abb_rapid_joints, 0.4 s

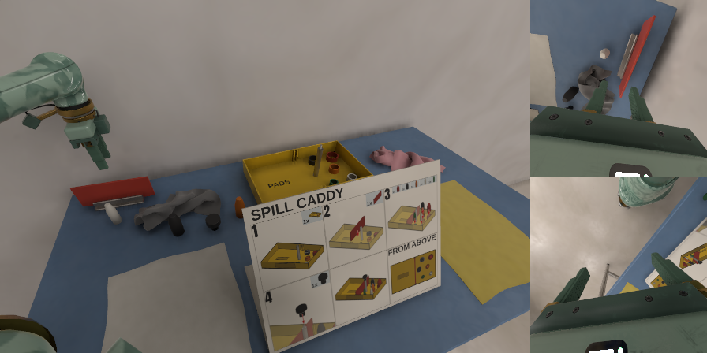R joints 94 78 -79 140 -123 119 -158, 306 -300 231, 0 0 -100, 0 100 0, 110. L joints 87 83 -81 73 124 -110 -19, 397 630 187, -1 1 -100, 70 71 0, 39. Torso joints 370. Base. Head 26 41. Camera 131 37 565, 68 33 -66, 43 -90 0
T_ROB_R: MoveAbsJ [94.3,77.8,-79.1,140.0,-122.9,118.8,-157.6], vmax, fine, tool0;
T_ROB_R: g_MoveTo 110.0;
T_ROB_L: MoveAbsJ [86.7,83.2,-80.7,73.1,124.0,-110.4,-19.0], vmax, fine, tool0;
T_ROB_L: g_MoveTo 38.9;
Set_torso [370.3];
Set_base [0.0,0.0,0.0];
Set_head [25.7,41.3];

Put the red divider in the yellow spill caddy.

T_ROB_R: MoveAbsJ [94.3,77.7,-79.2,140.0,-122.9,118.8,-157.6], vmax, fine, tool0;
T_ROB_L: MoveAbsJ [80.6,80.0,-81.4,61.9,120.8,-101.1,-36.8], vmax, fine, tool0;
Set_base [0.0,0.2,0.0];
